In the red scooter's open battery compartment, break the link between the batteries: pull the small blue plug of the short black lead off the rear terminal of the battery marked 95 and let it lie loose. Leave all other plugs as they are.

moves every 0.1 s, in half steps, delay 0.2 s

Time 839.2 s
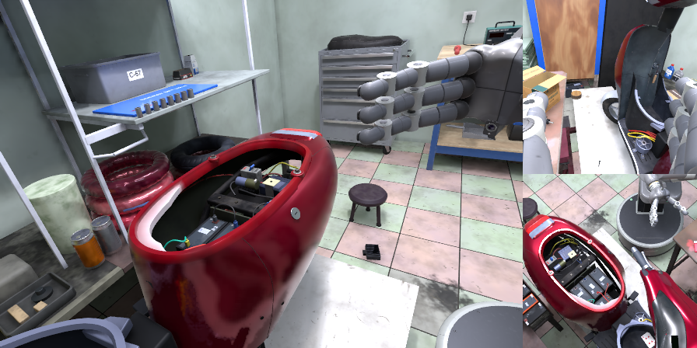C528 R546531318421515441439492579152t500408676i530590678m500590678r470590678e647543275

hold
Ri500503499r500503499
Ri500513494r500513494
Ri500520490r500520490
Ri500528482r500528482
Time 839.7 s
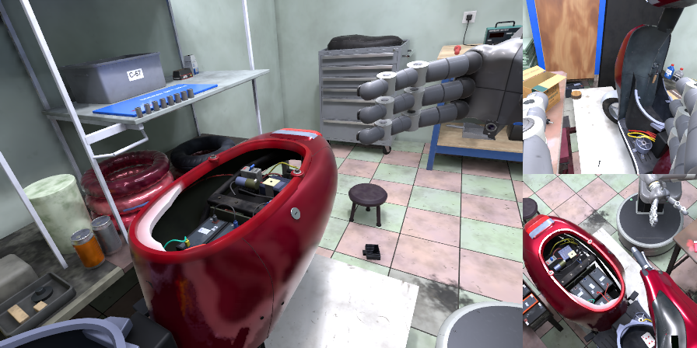C528 R546531318421515441439492579152t500408676i530592678m500590678r470592678e647543275

Ri500522485r500522485
Ri500515489r500515489
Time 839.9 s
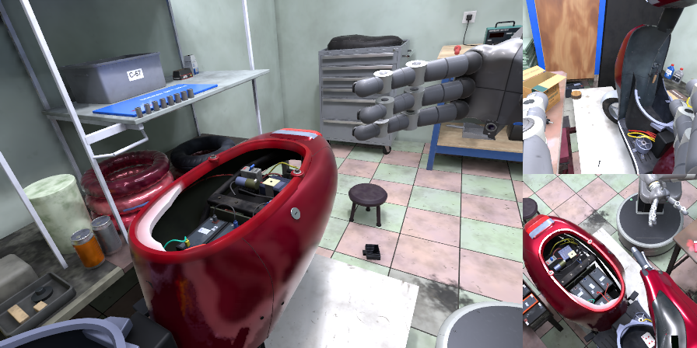C528 R546531318421515441439492579152t500408676i530605672m500590678r470605672e647543275

Ri500508494r500508494
hold
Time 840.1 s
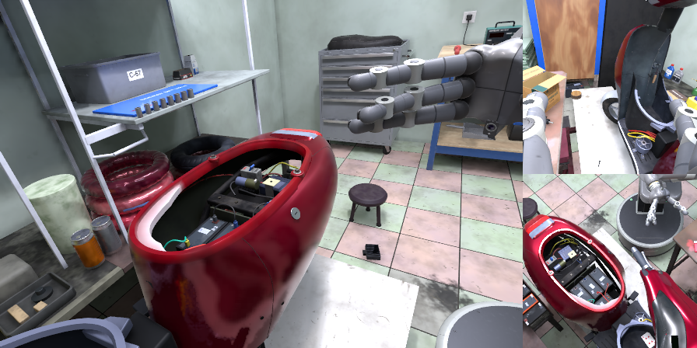C528 R546531318421515441439492579152t500407676i530620661m500590678r470620661e647543275

Rt500501500m500499500
R492506512501502497500t500509500m500491500
R480514530504504494500t500512500m500488500
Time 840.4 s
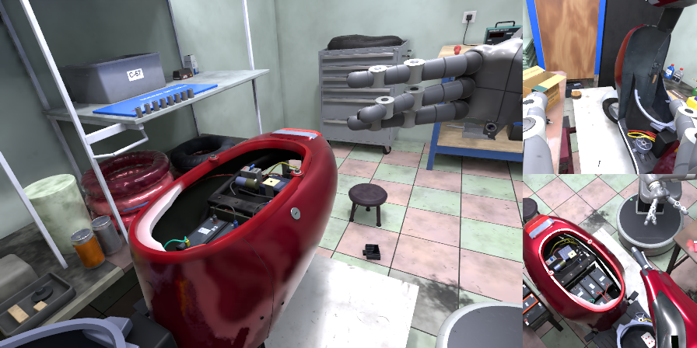C528 R546531318421515441439492579152t500407676i530624657m500590678r470624657e647543275

R467524552506504489500t500511500m500489500
R457532569507506486500t500509499m500490499
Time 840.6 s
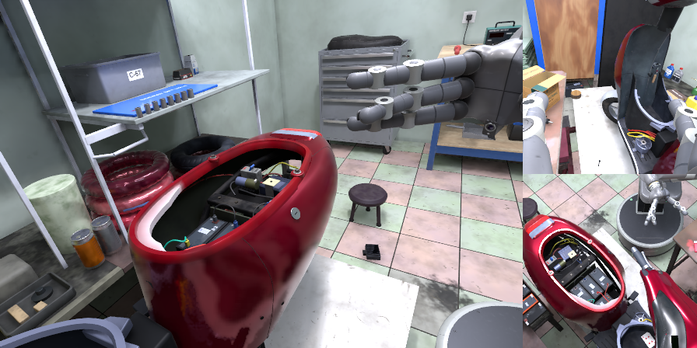C528 R545531318421516441440492579152t500409676i530623658m500587679r470623658e647543275

R452534578508508484500t500508499m500489499
R450536579508510484500t500507500m500489500
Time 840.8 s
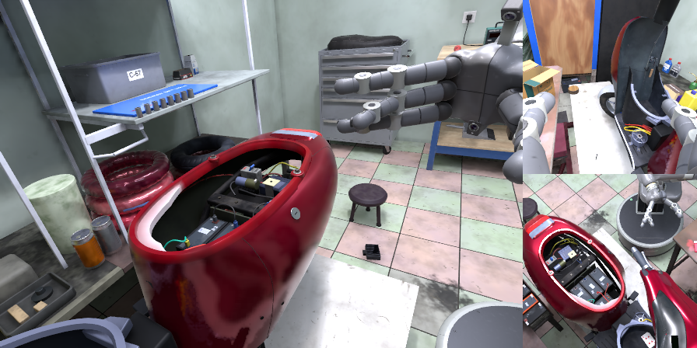C528 R542534324421520443441493580137t500418676i530623658m500578679r470623658e643539279

R448536579510510483500t500507500m500488500
R448536579510510483500t500507500m500488500e433494549
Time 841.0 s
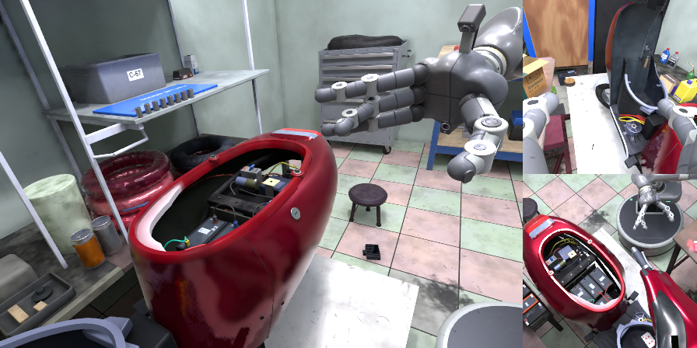C528 R536538332421527446442494581126t500423676i530623658m500572678r470623658e638535285

R449534581510510483500t500508500m500488500e431500548
R448534579510510483500t500508500m500488500e432504549
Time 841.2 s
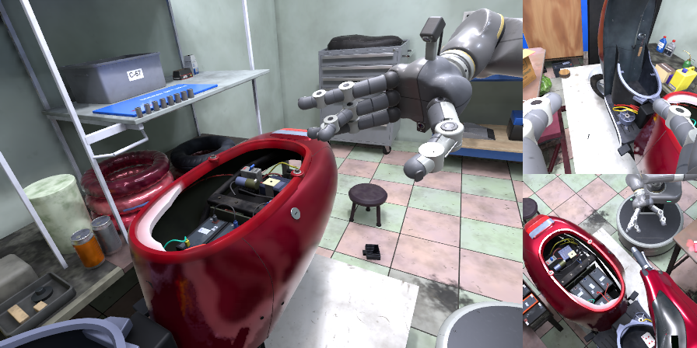C528 R530542341421534449444495583116t500426676i530623658m500566678r470623658e631532290

R446534580508510484500t500508500m500488500e434508550
R446536580508510484500t500509500m500488500e434514550
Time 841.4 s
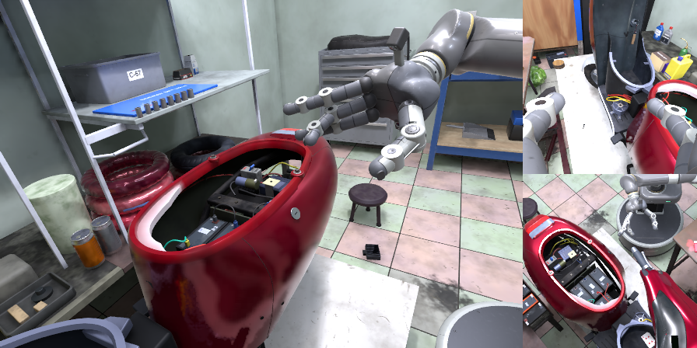C528 R525546350422541453447495584104t500430676i530623658m500558678r470623658e624532296

R448536579510510483500t500509500m500488500e434520550
R448536579510510483500t500510500m500488500e434526550
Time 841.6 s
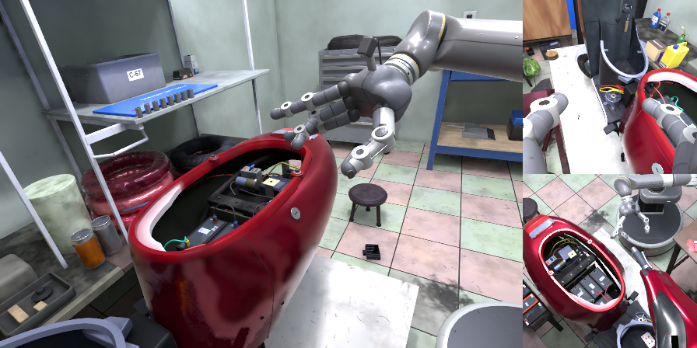C528 R519550359423548457449496586093t500434676i530623658m500551678r470623658e617532302

R446536580511510485500t500510500m500488500e434530555
R446536580511510485500t500510500m500488500e436534556
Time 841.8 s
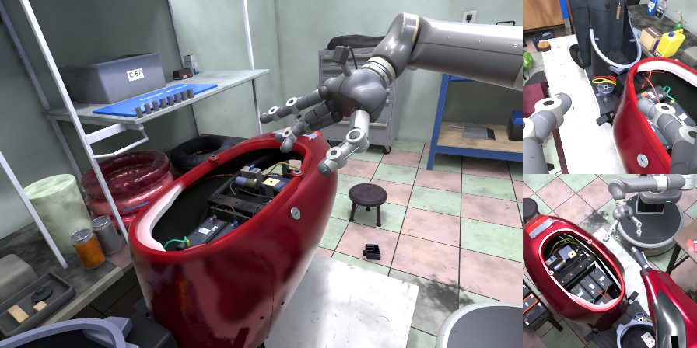C528 R513554368426554461451496587082t500439676i530623658m500544678r470623658e609534309

R448538579511512485500t500511500m500488500e439540557
R448540579508512484500t500511500m500488500e441542563
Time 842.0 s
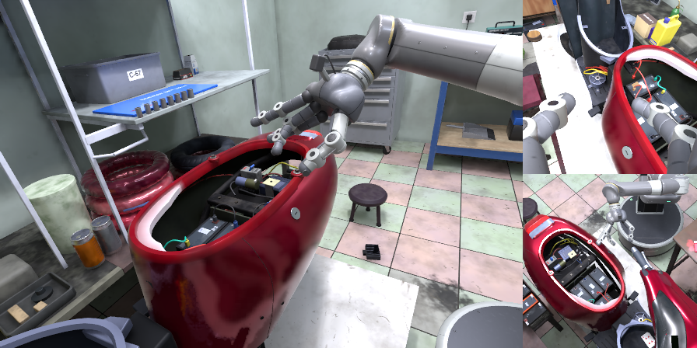C528 R507558377428560465453496588069t500445676i530623658m500537678r470623658e602536316

R447540578508510484500t500512500m500495500e445544567
R447542578511510485500t500512500m500495500e449546572
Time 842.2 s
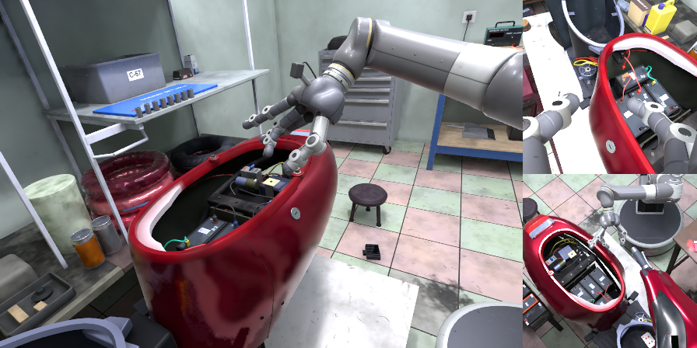C528 R501562386431566470456495590057t500450676i530623658m500530678r470623658e595540323

R447544578511510485500t500513500e455548574
R447544576509510485500t500513499e458548584
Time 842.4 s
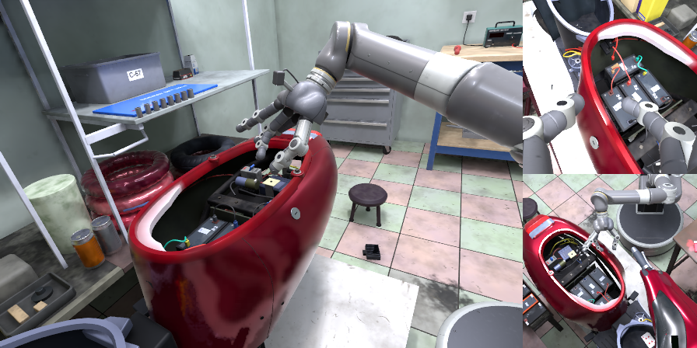C528 R496567395435571474459496591045t500456676i530623658m500524678r470623658e589544331

R447546576509510485500t500513499e466548587
R448550575509508485500t500508498i500499500m500488496r500499500e476548596
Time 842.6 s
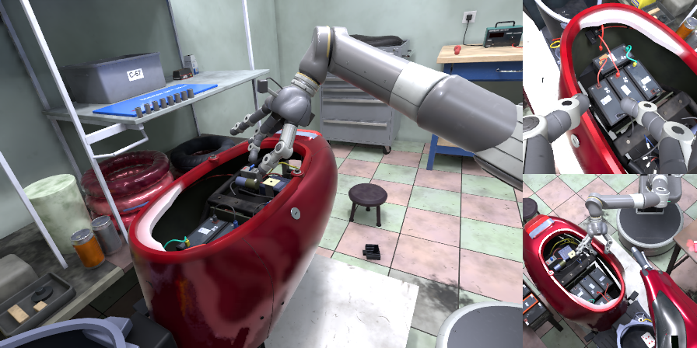C528 R490571403439577479462494592037t500463677i530623658m500523678r470623658e584549340

R456546563508508488500t500504500i500501499m500499500r500501499e485540586
R468538548507506491500t500505498i500501499m500492497r500501499e495530567
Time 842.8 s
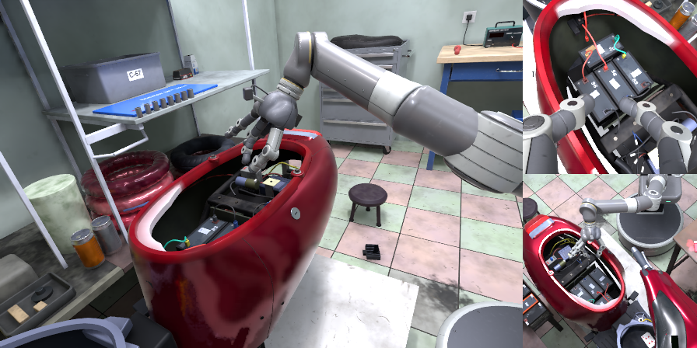C528 R484576412444581484464494593028t500470676i530623658m500522678r470623658e581555350

R480524525505504496500t500513496i500500499m500484494r500500499e496518538
Rt500502500i500505496m500504501r500505496
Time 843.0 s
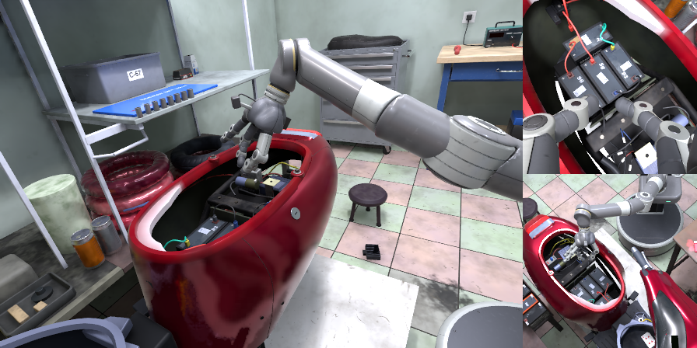C528 R479581419448585488466493594019t500474675i530620661m500516676r470620661e579559361

Rt500499502m500509503
R499500498i500503497r500503497
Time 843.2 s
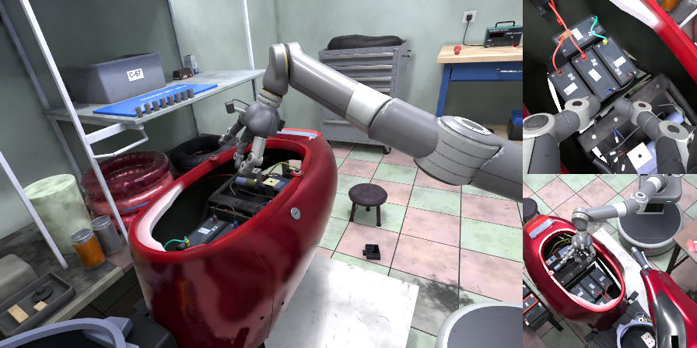C528 R478584422450586490467492594017t500476675i530621660m500516676r470621660e579561367

Ri500504496r500504496
R498518501
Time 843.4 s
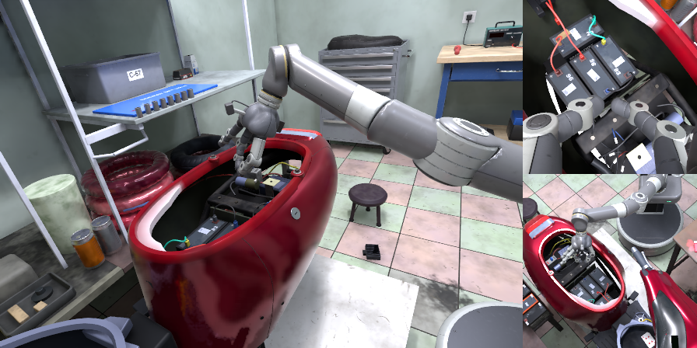C528 R477585423450586490468492594008t500480674i530620661m500511675r470620661e579561366

R497542499i500503497r500503497
R494566500i500503497r500503497
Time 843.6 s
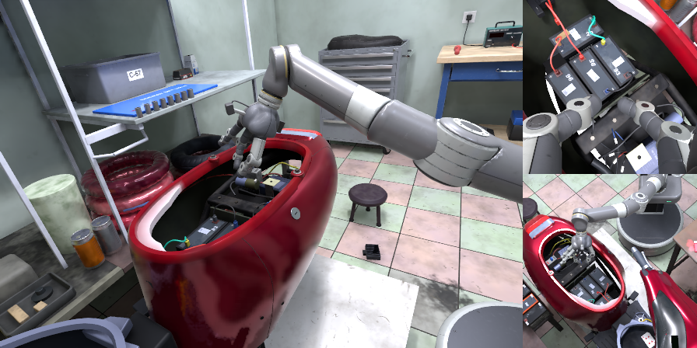C528 R477585423449586490468492594020t500477676i530620661m500521678r470620661e579561366

R492580501e483538474
R491586504i500503497r500503497e484546476
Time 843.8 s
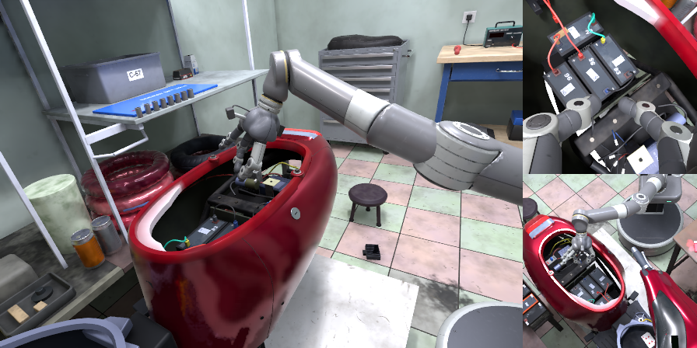C528 R477589423449586490468492594021t500477676i530620661m500521678r470620661e578563364

R488586503i500503497r500503497e484546483
R485584500i500506494r500506494
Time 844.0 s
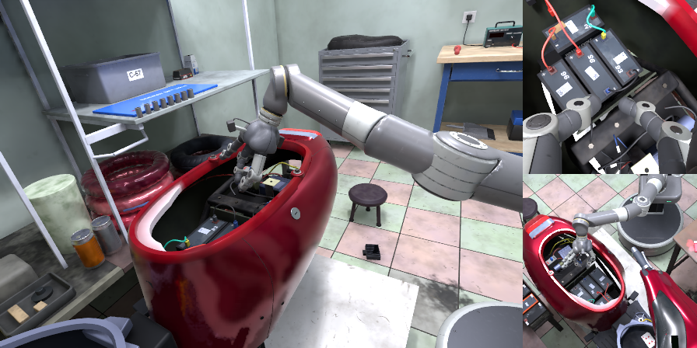C528 R476598423449586490468492594021t500477676i530619662m500521678r470619662e576567361

R478586500500502500500
R476572499
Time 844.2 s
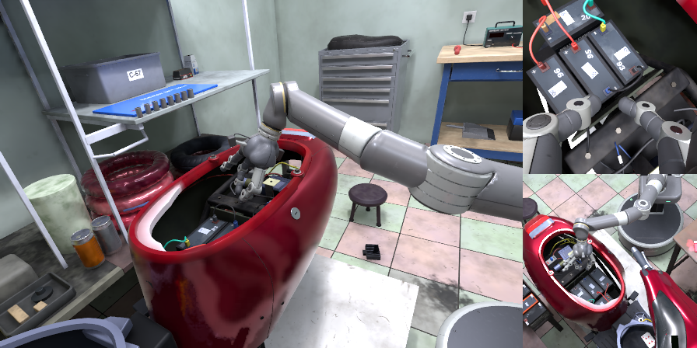C528 R474607423449586490468492594021t500477676i530618663m500521678r470618663e574572359

R480552497
R486528497
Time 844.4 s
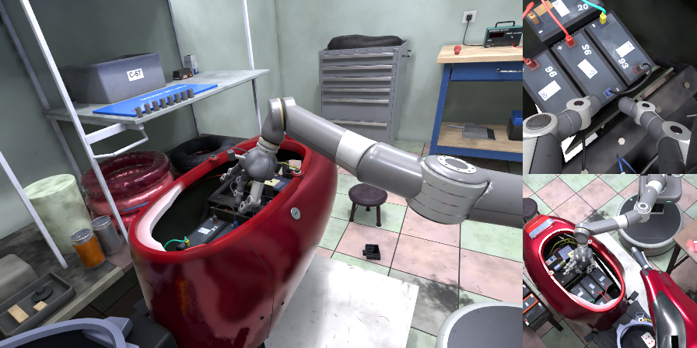C528 R472617423449586490468492594021t500477676i530618663m500521678r470618663e573576359

R496512500
hold
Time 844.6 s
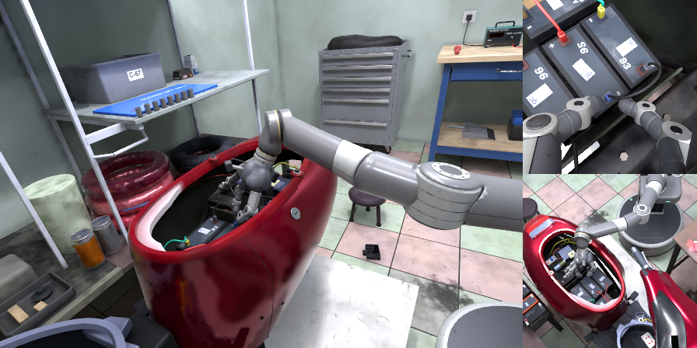C528 R470623423449586490468492595022t500477676i530619662m500521678r470619662e572579359

hold
R499502498
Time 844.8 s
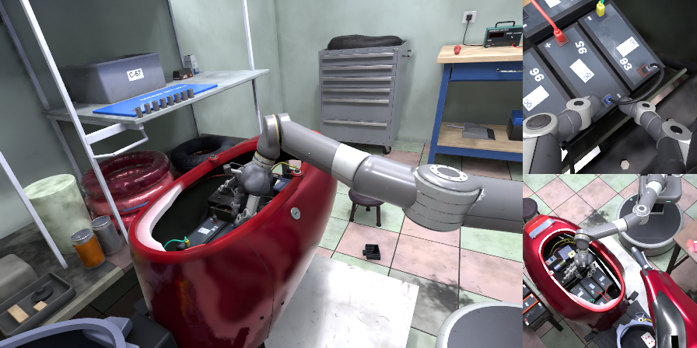C528 R469625423449586491469492595022t500477676i530619662m500521678r470619662e572580360

R496512500
R493522499
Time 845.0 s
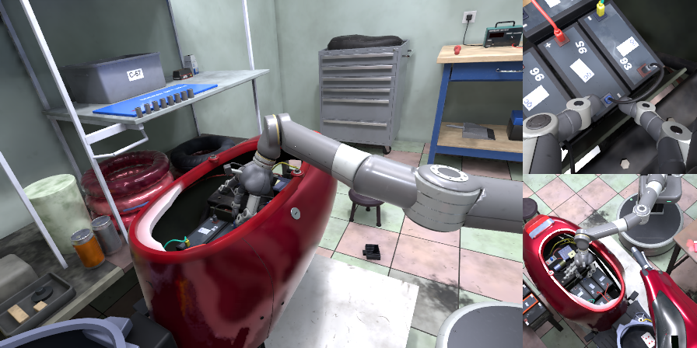C528 R469625423449586491469492595022t500477676i530619662m500521678r470619662e572580359

R492522497r500506495e496518502
R491518495r500505495
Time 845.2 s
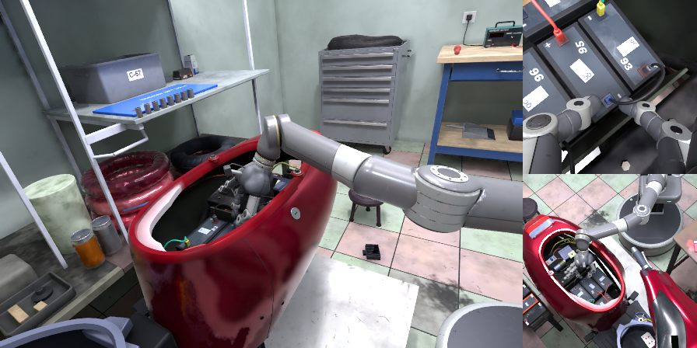C528 R469626423449586491469491595022t500477676i530619662m500521678r470619662e572581359

Rr500504496
R497504499r500499500
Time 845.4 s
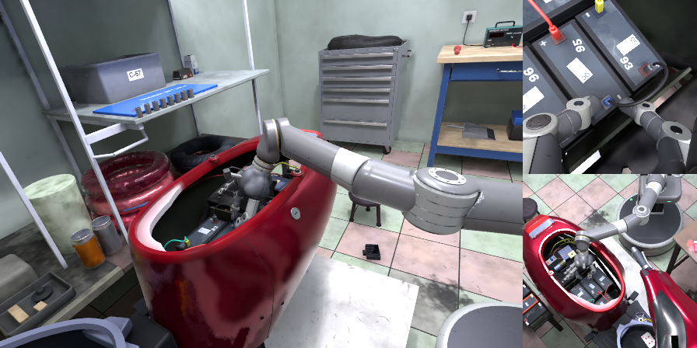C528 R468628423449586491469491595022t500477676i530619662m500521678r470622660e572582359

Rr500498501
Rt500505500m500496500r500501499
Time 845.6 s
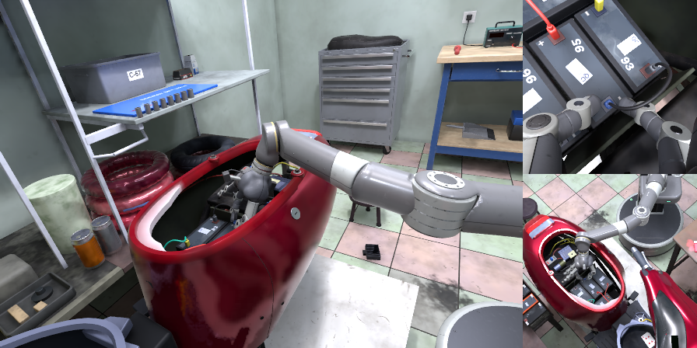C528 R467629423449586492469491595022t500477676i530619662m500521678r470624657e572583359

Rt500506500m500495500r500501499
hold
Rt500500499m500495500
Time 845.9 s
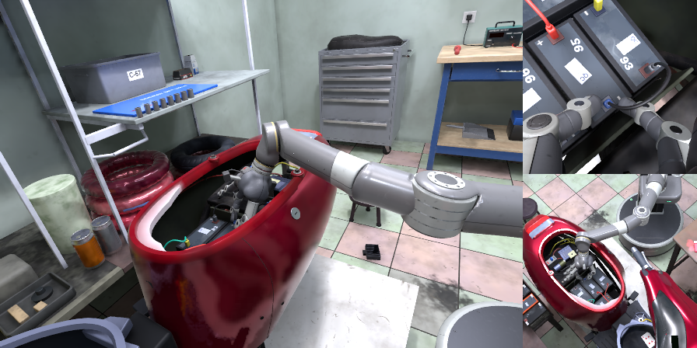C528 R467629423449586492469491595019t500478676i530619662m500520678r470624658e572583359

Rm500495500
Rt500502500m500499500
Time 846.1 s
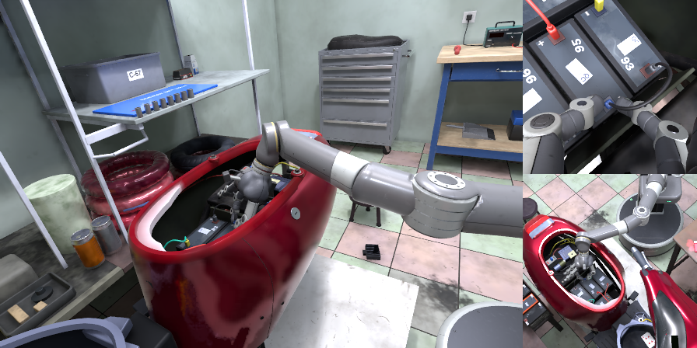C528 R467629423449586492469491595013t500480676i530619662m500517678r470625657e572583359

Rt500513495i500504497m500485493r500498502
Rt500524490i500501500m500470483r500495505
Rt500531484i500496503m500459474r500491508
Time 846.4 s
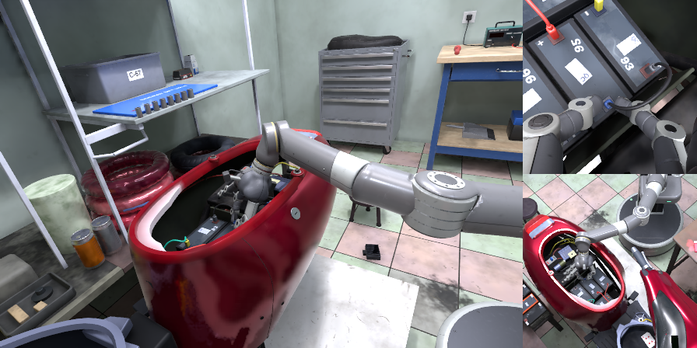C528 R467629423449586492469491595013t500480676i530619662m500516678r470625657e572583359

R499496498t500529485i500492506
R502488499i500492506
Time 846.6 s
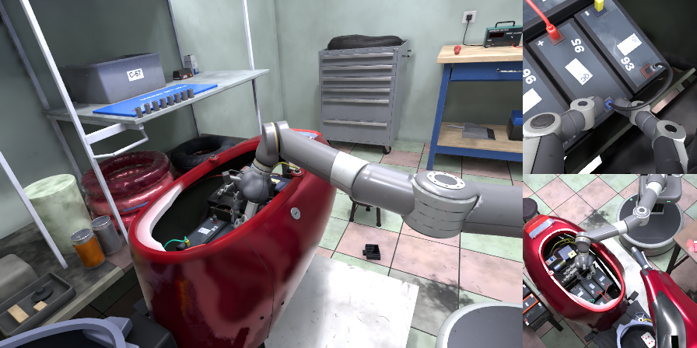C528 R467630423449586492469491595009t500482675i530620661m500514677r470625657e572583359

R502482499i500495503r500491508
R504474498i500499501
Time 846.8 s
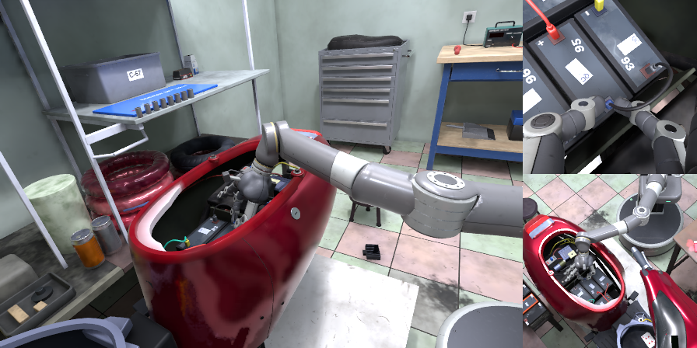C528 R467630423449586492469491595008t500483675i530612667m500514677r470624658e572583359

R506466498m500461476r500490508
R506464498t500528486i500502498r500489508
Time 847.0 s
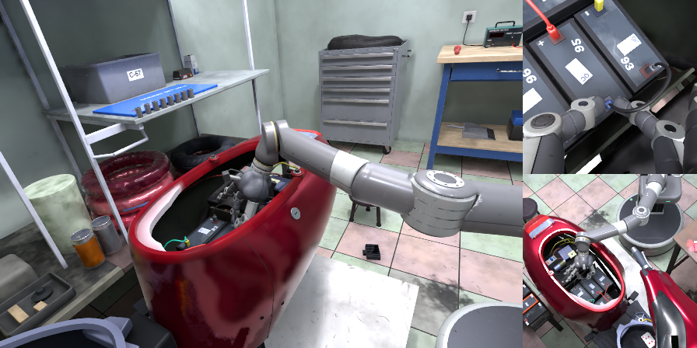C528 R467629423450586491469491595006t500483675i530607671m500512677r470623659e572583359

R504478498m500463478r500490507
R503484501t500526487i500501499m500466480
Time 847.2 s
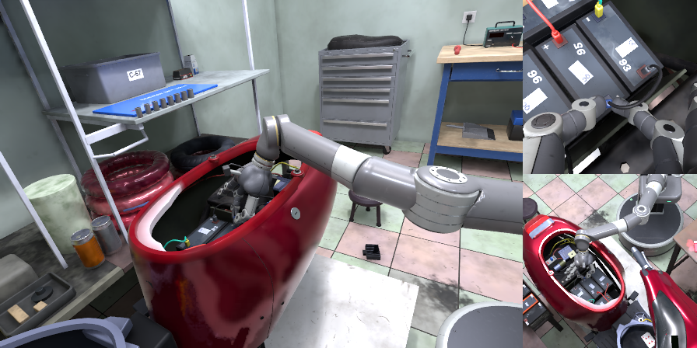C528 R468624423449585491469491595004t500484675i530607671m500511676r470616665e572581360

R503490501m500465479
Rt500521490i500504498m500471484r500502499
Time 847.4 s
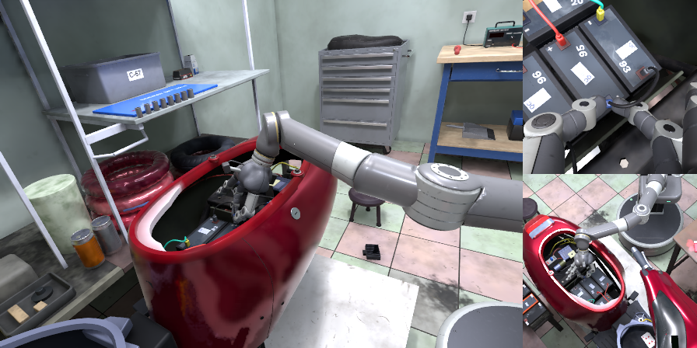C528 R468622423449586491469491595004t500484675i530604673m500512676r470607671e572579360

R500500500t500516493i500502499m500478490r500501499
Rt500512496i500502498m500485494r500502498
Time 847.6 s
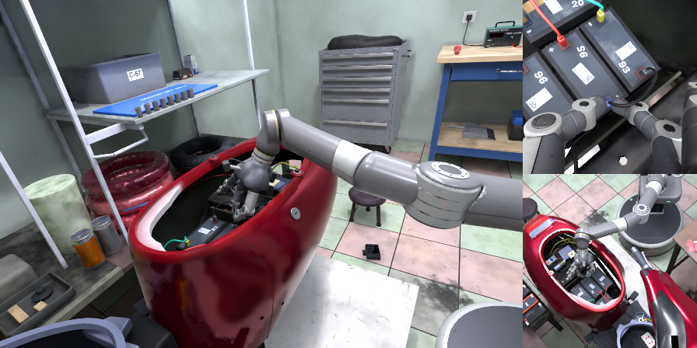C528 R469622423449586491469491595004t500484675i530603673m500512676r470603673e573579360

R499500498t500511496i500501499m500486494r500502499
R491498493506500500500t500509497i500502499m500488495r500498501
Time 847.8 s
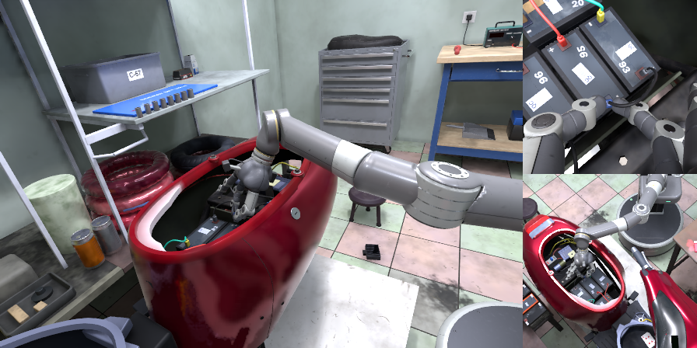C528 R469622423449586491469492595005t500484675i530605672m500512676r470604673e573579360

R479496485511500500500t500509497m500490496r500496502
R469496478515500500500r500499501
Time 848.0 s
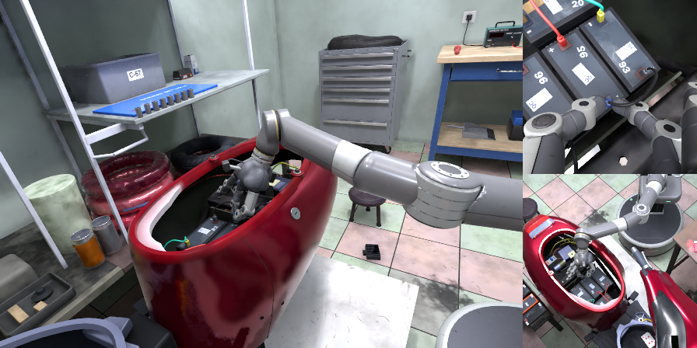C528 R468622423449586491469491595006t500483675i530602674m500513677r470606672e573579360

R467498477517502500500t500507497i500504497m500492497r500499500e497514477
R466502475519502499500r500499500e495522478
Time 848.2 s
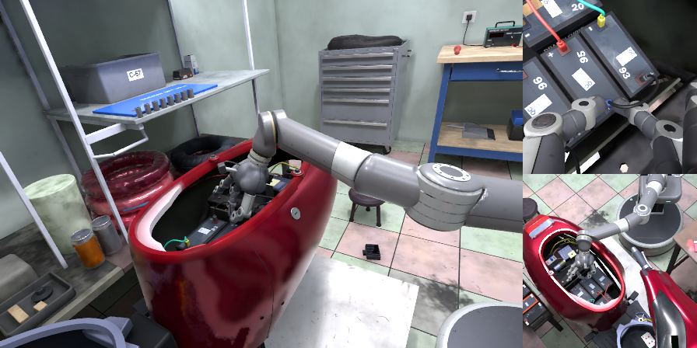C528 R465621420449586495469487594007t500483676i530604673m500513677r470602674e572579359

R466510475518500501500t500507498r500503498
R471522482513500501500
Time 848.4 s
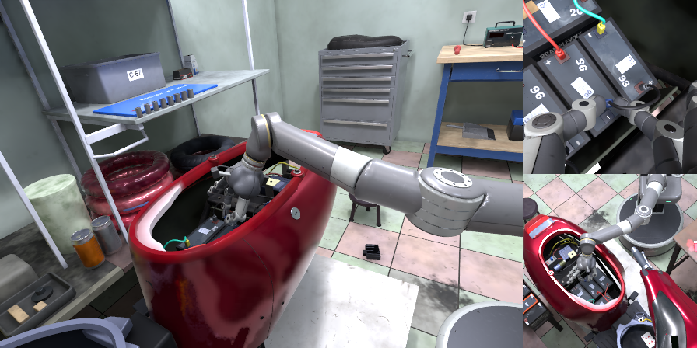C528 R462621418450586502469480593007t500483676i530604673m500513677r470603673e572580357

R480530487511502500500t500506498m500492497
R489530494
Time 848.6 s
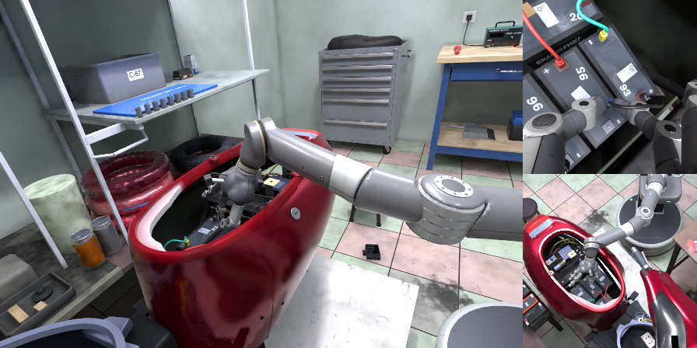C528 R458623415450586507469474592007t500483676i530602674m500513677r470600675e571583355

R494522496r500505497
R501510502t500503498m500496498r500505496
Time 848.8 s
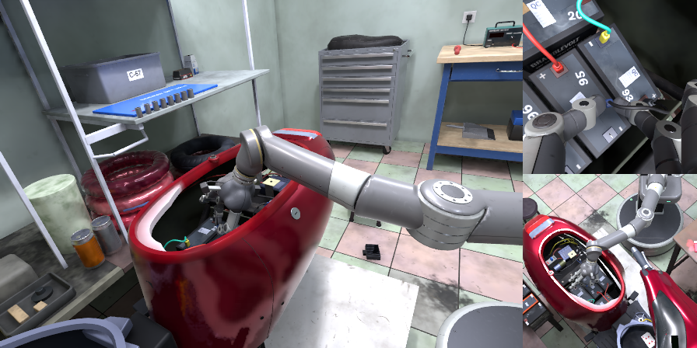C528 R456626414450586510469471591007t500483676i530602674m500513677r470605673e571585353

R500504500t500497499i500512492m500504500r500513491
Rt500493500i500519487m500508501r500510493
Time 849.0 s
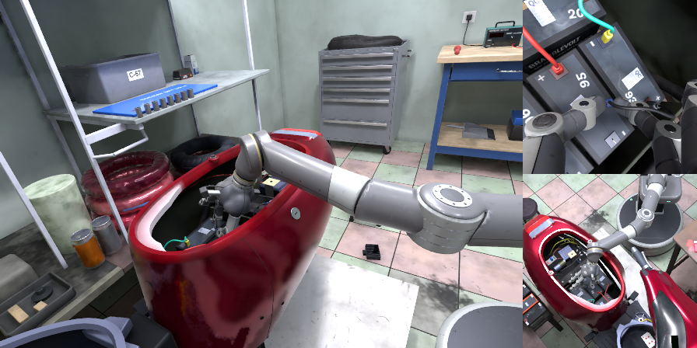C528 R456628414450586511470471591007t500483676i530602674m500513677r470606671e571586353

Rt500492500i500518487m500509501r500515488
Rr500508493
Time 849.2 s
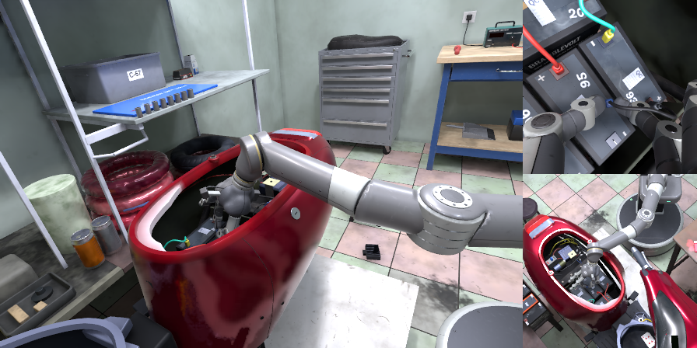C528 R456628414450586510470471591010t500482675i530605672m500515677r470613667e571586352

Ri500505495m500503500
Rt500497501i500505496r500505496
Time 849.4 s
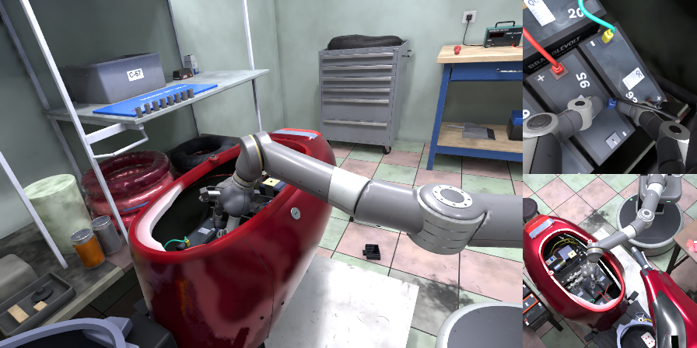C528 R456628414450586511470471591020t500478675i530617664m500521678r470619662e571586352

Ri500505496r500503497
Rt500497501i500505496
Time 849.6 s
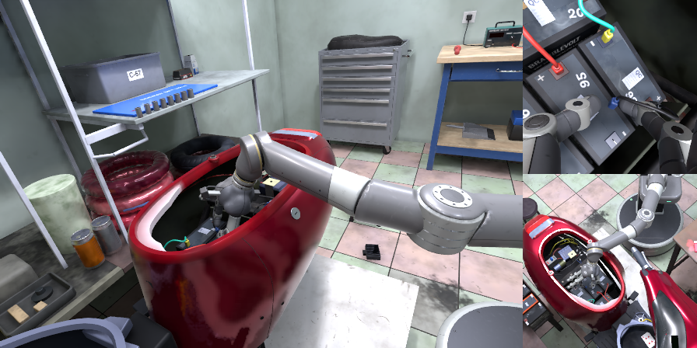C528 R456628414450586511470471591023t500476675i530619662m500523678r470620662e571586352

Ri500505496r500505496
Rr500505496
